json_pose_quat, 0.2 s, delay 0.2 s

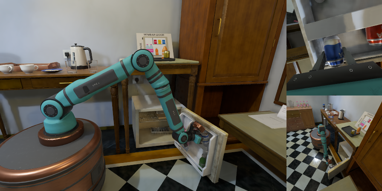R 895 -521 368, 92 -29 -26, 29 96 -1, 51. Base. Camera 18 -961 967, 56 77 -31, 81 -59 0
{"arm": {"position": [0.895, -0.521, 0.368], "rotation": [0.603, 0.116, 0.784, -0.093], "gripper": 0.051}, "base": [0.000, 0.000, 0.000]}

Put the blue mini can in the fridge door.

{"arm": {"position": [0.906, -0.524, 0.346], "rotation": [0.526, 0.124, 0.838, -0.080], "gripper": 0.047}}
